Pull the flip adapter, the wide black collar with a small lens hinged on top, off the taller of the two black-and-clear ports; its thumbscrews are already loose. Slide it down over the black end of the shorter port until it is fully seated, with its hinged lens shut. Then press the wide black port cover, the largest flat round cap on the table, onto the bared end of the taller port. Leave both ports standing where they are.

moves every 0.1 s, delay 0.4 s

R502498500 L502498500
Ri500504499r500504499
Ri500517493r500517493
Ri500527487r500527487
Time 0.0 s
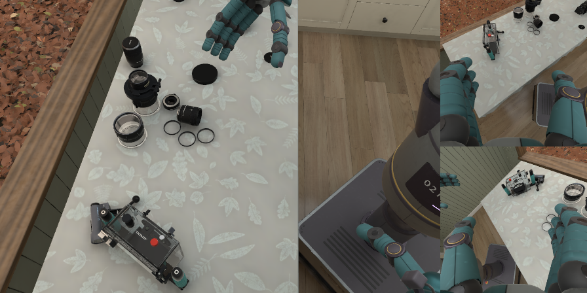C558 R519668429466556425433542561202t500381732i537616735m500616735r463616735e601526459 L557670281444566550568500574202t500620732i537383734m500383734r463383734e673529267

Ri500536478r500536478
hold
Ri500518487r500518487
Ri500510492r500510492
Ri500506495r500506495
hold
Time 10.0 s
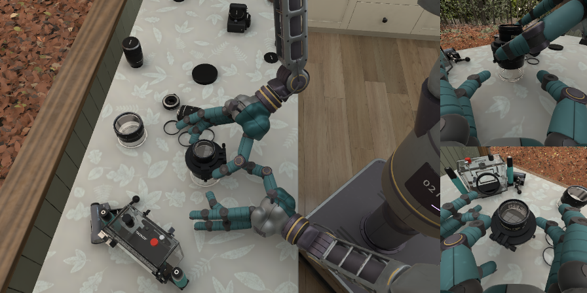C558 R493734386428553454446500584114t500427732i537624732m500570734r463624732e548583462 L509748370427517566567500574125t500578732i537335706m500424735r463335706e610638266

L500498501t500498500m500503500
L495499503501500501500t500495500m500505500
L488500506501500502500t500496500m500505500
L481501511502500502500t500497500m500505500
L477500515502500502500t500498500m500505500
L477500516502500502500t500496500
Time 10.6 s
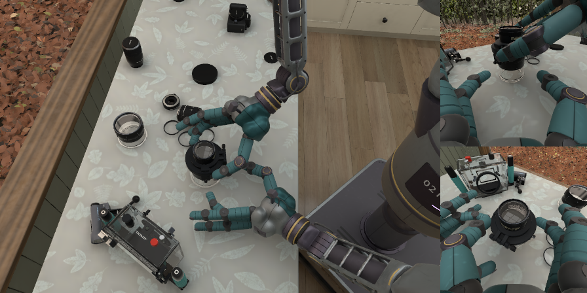C558 R493734386429553454446500584114t500427732i537624732m500570734r463624732e548583462 L509748370427517566567500574125t500578732i537335706m500425735r463335706e609638266

L479499516501499502500t500496500
L483499514501498502500t500499500i500501501m500503500r500501501
L487499513t500492500i500507506m500514499r500507506
L490498510t500496500i500501500m500505500r500501500
L493497509t500495500i500498499m500505500r500498499
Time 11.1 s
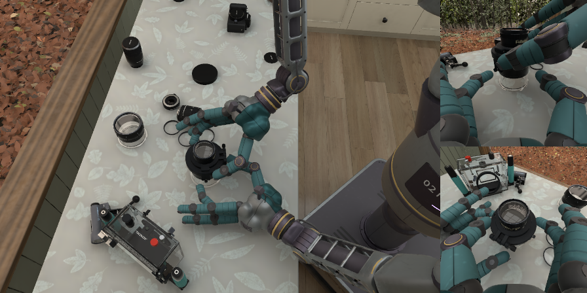C558 R493734386429553454446500584114t500427732i537624732m500570734r463624732e549583462 L497749377427511568568500573111t500573732i537335706m500433735r463335706e605647275

L496497505t500495500m500505501
Lm500505500
Lt500500499m500505500
Lt500493499i500502502m500511498r500502502
Lt500481498i500508507m500529494r500508507
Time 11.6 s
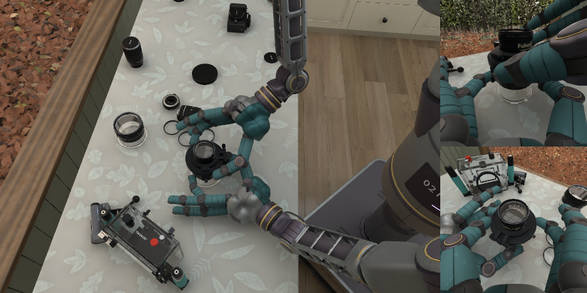C558 R493734386429553454446500584114t500427732i537624732m500570734r463624732e549583462 L490749382426510567567500574097t500567732i537337707m500441734r463337707e604650280

Lt500469495i500510508m500544488r500510508
Lt500468494i500510508m500546486r500510508
L501498500t500467494i500510508m500548486r500510508
Li500510507r500510507
Li500511507r500511507
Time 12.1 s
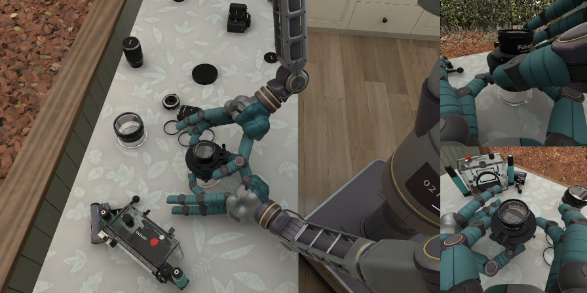C558 R493734386429553454446500584114t500427732i537624732m500570734r463624732e549583462 L490749383426510567567500574090t500564732i537340710m500445734r463340710e604650280

R501498500 Li500511507r500511507
R501493500 Li500511506r500511506
R501488500 Li500511506r500511506
R501482499e506489501 Li500511506r500511506
R501478499 Li500510505r500510505
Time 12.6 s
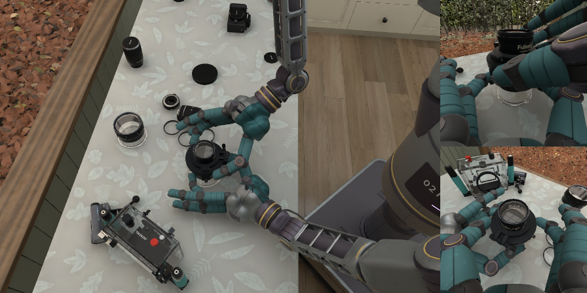C558 R493734386429553454446500584114t500427732i537624732m500570734r463624732e549583462 L490749383426510567567500574089t500563732i537357722m500446734r463357722e604650280

R501474500
R500470500 Lt500476496i500503501m500537491r500503501
R491468505 Lt500492499i500498499m500513498r500498499
R478470509e516474501 Lt500501500i500496498m500499500r500496498
R465476513500502500500 Lt500501500m500499500
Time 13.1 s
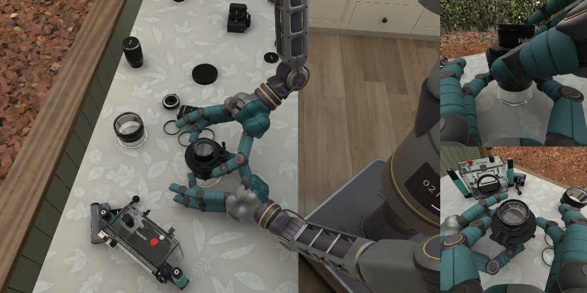C558 R493729386429553454446500584114t500427732i537624732m500570734r463624732e552575461 L490749383426510567567500574089t500563732i537373731m500446734r463373731e604649280

R457483517500504500500 Lt500502500m500499500
R453489516499505501500 Lt500502500m500499500
R453492517500506501500e495506498 Lt500505500i500493497m500494500r500493497
R457495517500507501500e493509497 Lt500512500i500481489m500485500r500481489
R463497517501507501500e492509496 L503497499t500515500i500478487m500482500r500478487
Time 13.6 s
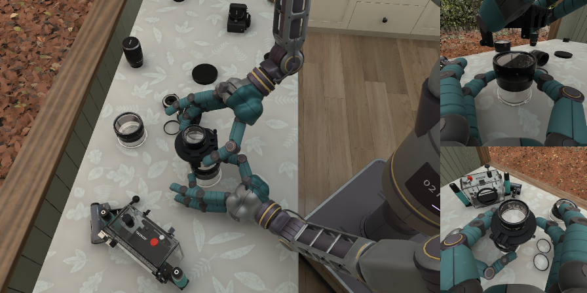C558 R482716390428554456447500585114t500427732i537624732m500570734r463624732e558563460 L490749383426510566567500574093t500565732i537372730m500443735r463372730e604650280

R474499513501505501500 L509495494499499499500t500510500i500479486m500488500r500479486
R483498509501504501500 L515491487498498498500t500503500i500483487r500483487
R493497505 L524487480497497495500i500488491r500488491
L531483476496496493500i500493494r500493494
L535478474495494491500
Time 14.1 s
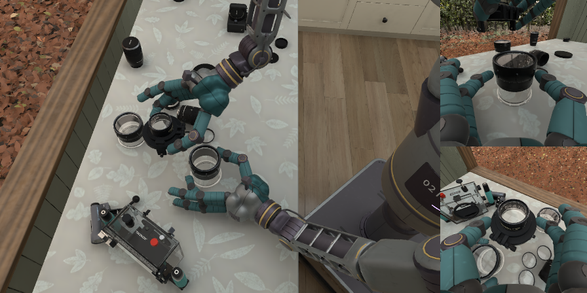C558 R458715399425554462456501590114t500427732i537624732m500570734r463624732e556565459 L491749382426511566567500575122t500577732i537351719m500427735r463351719e604648279

L537477473494493490500i500498499r500498499
L537475473493493489500
L536474474493493488500
L535473473492492488500
L534474471492492488500
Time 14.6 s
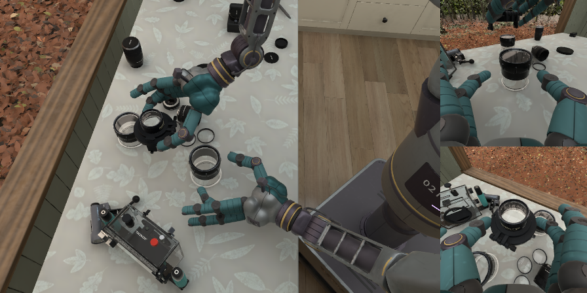C558 R455715400423554464458500591114t500427732i537624732m500570734r463624732e556565458 L505742370421525557558498581125t500578732i537337707m500425735r463337707e609626265

L532473470493493489500e513433510
L530473468493494490500e518437508
L528473466495495492500e521444506
R501496500 L526473464496496494500e521447510
L522477464e522459502
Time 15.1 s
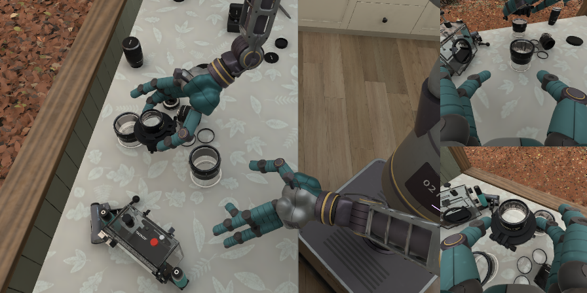C558 R454715400423553464458500591114t500427732i537624732m500570734r463624732e556565458 L523730355422548540544498590125t500578732i537336707m500425735r463336707e614589267

L517479467e525473490
L512485474e521486485
R502497499 L508489481e515492488
L504493491e507497494
Le502501498
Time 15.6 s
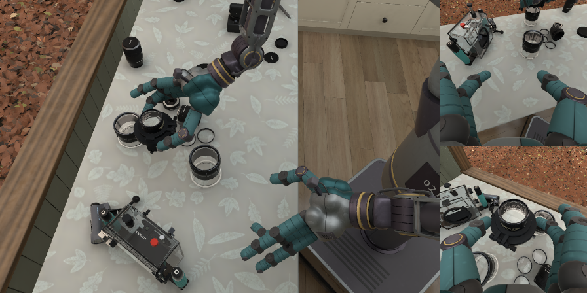C558 R454715401423553465458500591114t500427732i537624732m500570734r463624732e556565458 L537718337425558530537500593125t500578732i537336707m500425735r463336707e626565267

hold
hold
R502496500
hold
R502496500
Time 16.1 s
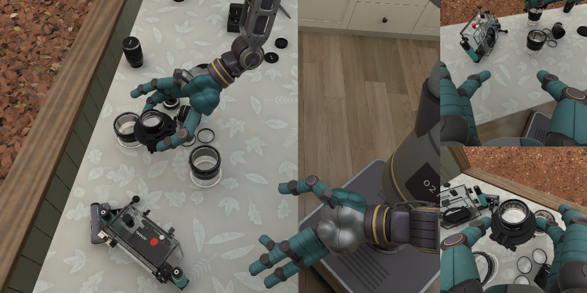C558 R454715400423554465458500591114t500427732i537624732m500570734r463624732e556566458 L540715330425559531538500593125t500578732i537336707m500425735r463336707e631563264

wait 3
R495497504500501500500
R486499510500503501500
R477501517500504501500
R471504523500504500500e493516506
R467506528500504500500e493520508
R467507531500505501500e491523507
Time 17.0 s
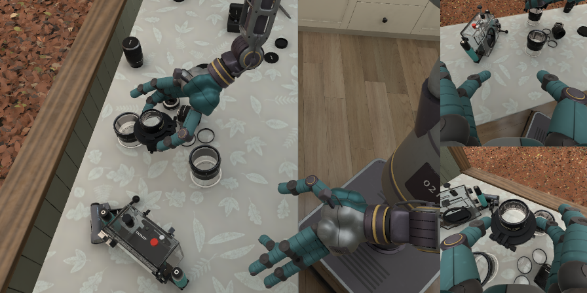C558 R454715401423554465459500591114t500427732i537624732m500570734r463624732e555565458 L540715330425559531538500593125t500578732i537336707m500425735r463336707e631563264

R469510529500504501500e490526506
R470511527500504501500e490527506
R477513521e491526505
R485512515e492524504
R492510508501501501500
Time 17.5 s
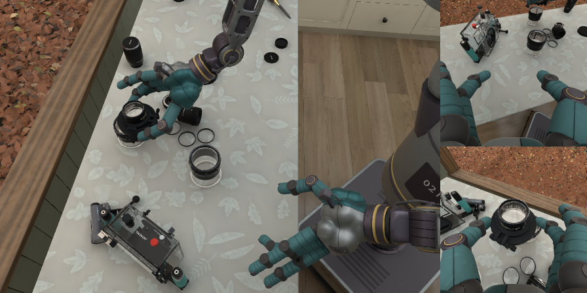C558 R437720413421553470465500594114t500427732i537624732m500570734r463624732e552573461 L540715330425559530538500593125t500578732i537336707m500425735r463336707e631563264

R497508504 L502498499
R500503501
hold
hold
hold
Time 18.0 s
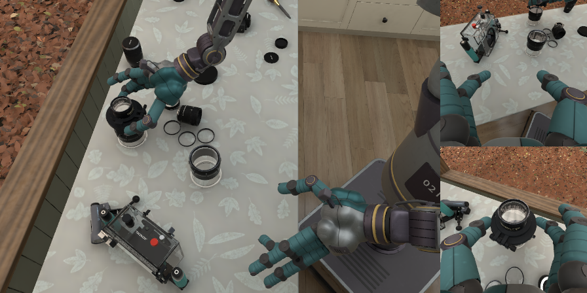C558 R425728423420553472467500594114t500427732i537624732m500570734r463624732e549586464 L539715330425559530538500593125t500578732i537336707m500425735r463336707e631563264

R501497500
hold
hold
R501497500
R501498500
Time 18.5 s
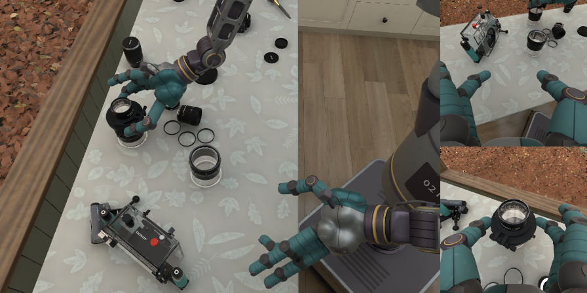C558 R425729423420553473468500595114t500427732i537625732m500570734r463624732e548586464 L540715330425559531538500593125t500578732i537336707m500425735r463336707e631563264

R501498500
R501499500
R501500500
R501502500
R501502500
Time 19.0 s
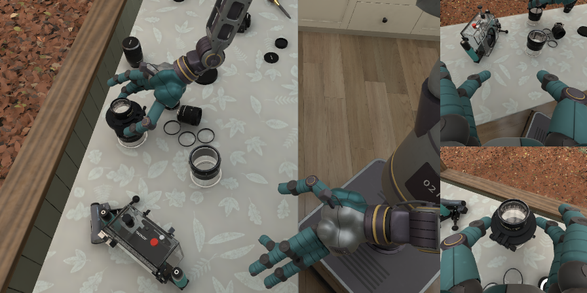C558 R424730423420553473468500595114t500427732i537624732m500570734r463624732e548587464 L540715330425559531538500593125t500578732i537336707m500425735r463336707e631563264

R502502500
R502502500
R502502500
R502502500
R502501500
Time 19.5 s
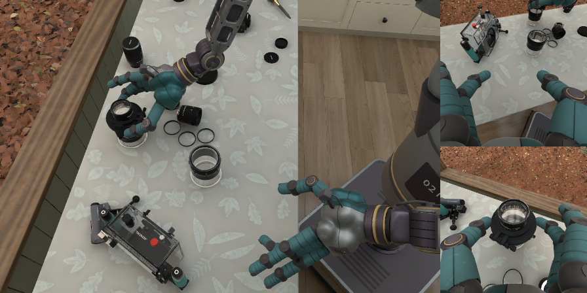C558 R424732423420553473468500595114t500427732i537624732m500570734r463624732e547588464 L540715330425559530538500593125t500578732i537336707m500425735r463336707e631563264

R502501500
R502501500
hold
hold
hold
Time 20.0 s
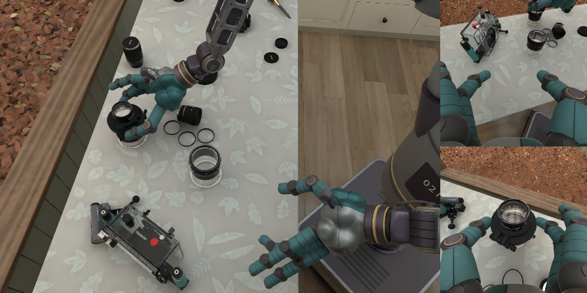C558 R424735423420553473468500595114t500427732i537624732m500570734r463624732e546591464 L540715330425559531538500593125t500578732i537336707m500425735r463336707e631563264

R501498500
R501500500e498509502
R501502500e498510502
R502503500e498510502
R502504500
R502504500
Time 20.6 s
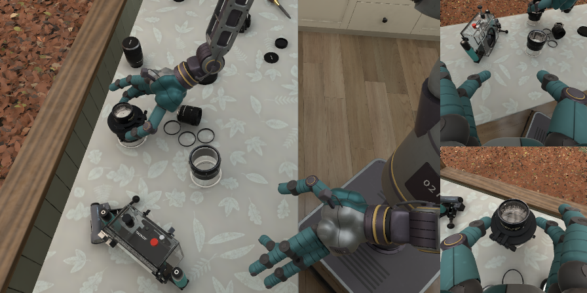C558 R424736423420553473468500595114t500427732i537625732m500570734r463624732e546592464 L540715330425559531538500593125t500578732i537336707m500425735r463336707e631563264

R501504500
R502504500
R502504500
R501504500
R501505500
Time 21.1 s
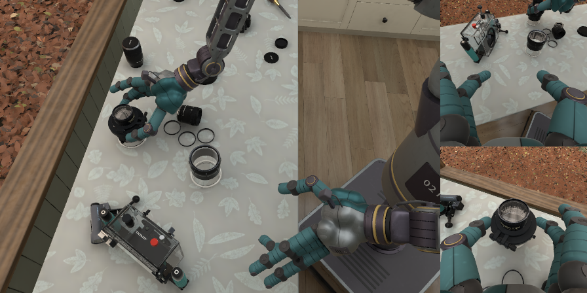C558 R424739423420553473468500595114t500427732i537624732m500570734r463624732e546595464 L540715330425558531538500593125t500578732i537336707m500425735r463336707e631563264

R501505500
R501504500
R501506500
R501508500
R501497500500500500500
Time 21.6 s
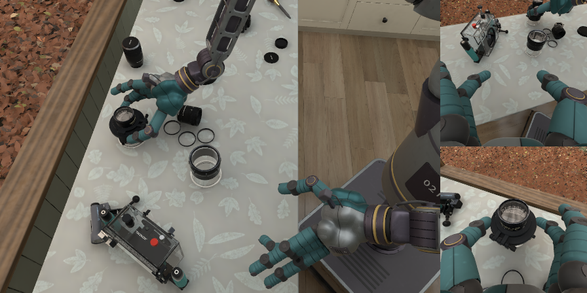C558 R424741423419553473468500595114t500427732i537624732m500570734r463624732e545597464 L540715330425558531538500593125t500578732i537336707m500425735r463336707e631563264

hold
hold
hold
R501498500
hold
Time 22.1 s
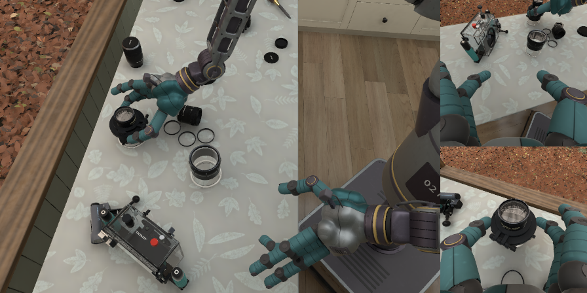C558 R424741423419552473468500595114t500427732i537624732m500570734r463624732e545597464 L539715330425559531538500593125t500578732i537336707m500425735r463336707e631563264

R501499500t500522498m500467496
R502498500500500499500t500505500m500492500
Rt500499500m500501500
Rt500499500m500501500
Rt500499500m500501500
Rt500498500m500501500
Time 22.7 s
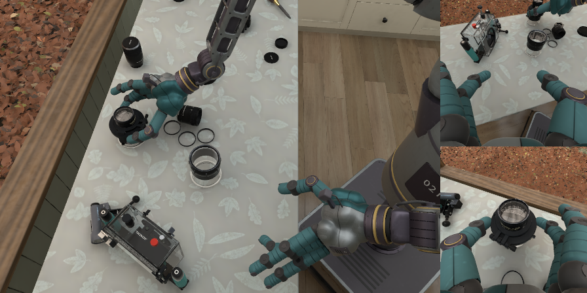C558 R424741423419552473468499595115t500427732i537624732m500570734r463624732e545597464 L540715330425558531538500593125t500578732i537336707m500425735r463336707e631563264

Rt500489501i500511494m500509500r500511494
Rt500480501i500522488m500518500r500522488
R503496501t500482500i500522487m500514500r500522487
R509491503500498500500t500489499i500521486m500507500r500521486
R517485506501495500500t500497499i500517487r500517487
R527479508501492499500t500501499i500513490m500499500r500513490
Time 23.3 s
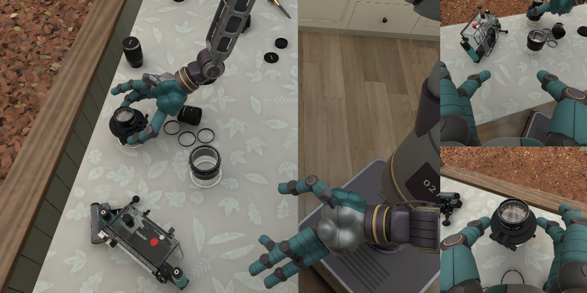C558 R424742423420553473468500595130t500419733i537630729m500578735r463630729e545597464 L540715330425559531538500593125t500578732i537336707m500425735r463336707e631563264

R536475509501489498500t500503499i500509493r500509493e524478526
R542474507500486498500t500503500i500505496r500505496e529477530
R546475505500484498500t500504500i500503498m500497500r500503498e530478528
R548478502500482497500t500509500m500491500
R549481499500481497500t500511500m500495500
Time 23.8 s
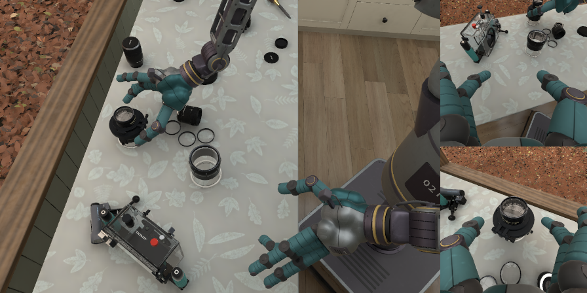C558 R433736426422554468461499592154t500406732i537660710m500588735r463660710e552587470 L540715330425558531538500593125t500578732i537336707m500425735r463336707e631563264

R549484495500481497500t500509500m500495500
R550487492500481497500t500497500
R549490488500482497500t500504501i500497503m500484500r500497503
R549494485500484497500t500498500i500500499m500497500r500500499
R548499479500486497500t500504500i500500499m500501500r500500499
